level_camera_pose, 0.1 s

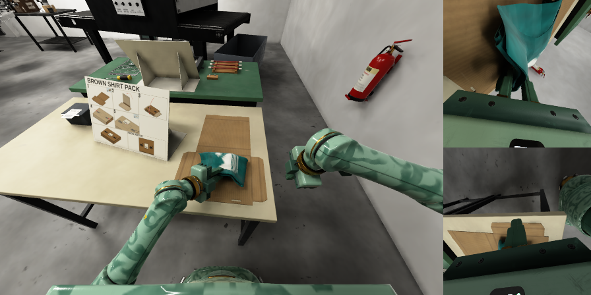R 231 440 256, 1 97 26, -1 26 -97, 0. L -8 474 288, 59 48 64, 5 -82 57, 19. Base. Head 0 49. Camera 1345, 0 75 66, 100 0 0
R558610314501597526499526403000 L498619322559548564505418557019 B500500500 E500500

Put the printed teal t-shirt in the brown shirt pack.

L498624318559552562506421561010
